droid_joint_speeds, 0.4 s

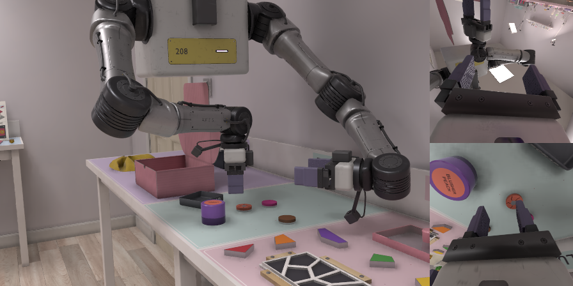R joints 55 14 -109 117 47 -84 47, 243 10 893, 0 0 -100, -90 44 0, 53. L joints 50 11 -68 37 134 -115 -116, 470 72 964, -79 -61 0, 61 -79 0, 94. Torso joints 565. Base. Camera 1272 -516 1165, -90 41 -13, 42 91 -3

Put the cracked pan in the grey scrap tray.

[0.07, -0.21, -0.13, -0.11, 0.06, 0.08, -0.52, 0.44, 0.00, 0.00, 0.00, 0.00, 0.00, 0.00, 0.00, 0.00, 0.000, 0.000, 0.000, 0.000]
